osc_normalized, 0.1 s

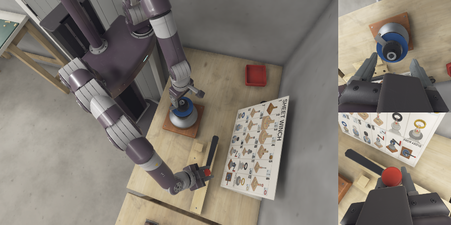R 646 -205 122, 44 55 -71, 79 -61 2, 31. L 392 2 255, -1 1 -100, 23 97 1, 80. Base. Camera 619 -305 1033, -28 26 -92, 84 54 -11

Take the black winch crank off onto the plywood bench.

[0.000, 0.000, -0.002, 0.000, 0.000, 0.000, 0.99, 0.003, -0.007, -0.003, 0.001, 0.001, -0.012, -0.69, 0.000, 0.000, 0.000]
